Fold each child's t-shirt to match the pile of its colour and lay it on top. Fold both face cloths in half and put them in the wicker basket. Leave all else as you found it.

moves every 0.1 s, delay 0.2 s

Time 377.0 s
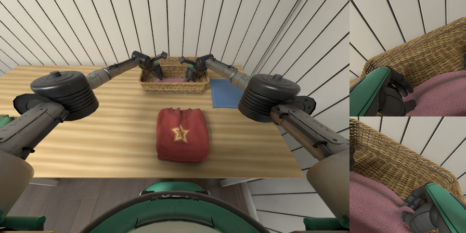C555 R519620402480598502501498600004t517543621i521562625m505560624r488557621l472559609e553555298 L477616402528596506505505400016t515469625i521439625m504438625r488438622l472436610e435552297 E500549

R501502499m500492497 L501496500504510506500t500501500i500498500m500498500r500498500
R501499499 L501497500504511507500t500503500i500497500m500496500r500497500l500496500
R500496499l500499500 L502496500504512508500
R500492500t503525487 L503496500505512508500t500504500i500497500m500497500r500497500l500497500e499495501
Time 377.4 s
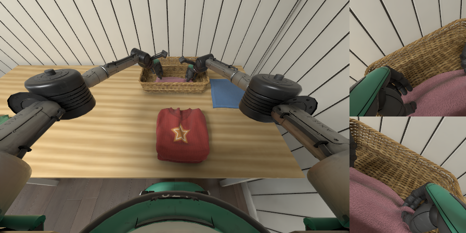C555 R519620402480598502501498600004t517543621i521562625m504560624r488557621l472559609e554555297 L477614402523597507495509401022t515472625i521434626m504435625r488434622l472432610e434552297 E500549

R501489501i499481493 L503496500505512507500t500502500
R500488501m500492497 L501497499504512507500t500503500i500497500m500497500r500497500l500497500
R500489500r500499500 L501498499504512507500
R500490500 L502498499504512508500t500503500i500497500m500497500r500497500l500497500
